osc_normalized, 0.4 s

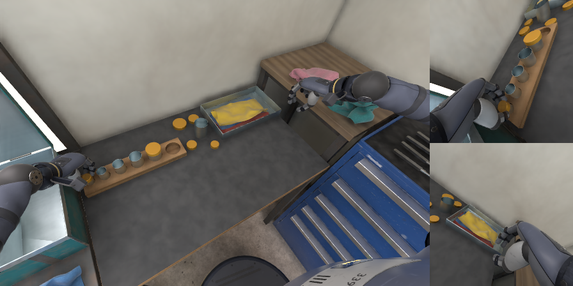R 559 -252 213, 21 4 -98, 96 19 21, 23, tips 15 28 125, 24 66 126, 6 65 125, -10 40 66, -21 39 60. L 571 454 57, 4 3 -100, -92 40 -3, 18, tips 15 -29 124, 25 -63 125, 5 -63 125, -10 -43 56, -22 -42 51. Base. Camera 170 213 665, 55 -26 -80, -33 -94 8

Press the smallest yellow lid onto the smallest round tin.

[0.000, 0.000, 0.000, 0.000, 0.000, 0.000, 0.53, 0.000, 0.000, 0.000, 0.000, 0.000, 0.000, 0.000, 0.000, 0.000, 0.000, 0.000, 0.000, 0.000, 0.000, 0.000, -0.002, -0.001, 0.057, 0.000, 0.000, 0.000, 0.92, 0.000, 0.000, 0.000, 0.000, 0.000, 0.000, 0.000, 0.000, 0.000, 0.000, 0.000, 0.000, 0.000, 0.000, 0.000, 0.000, 0.000, 0.000]
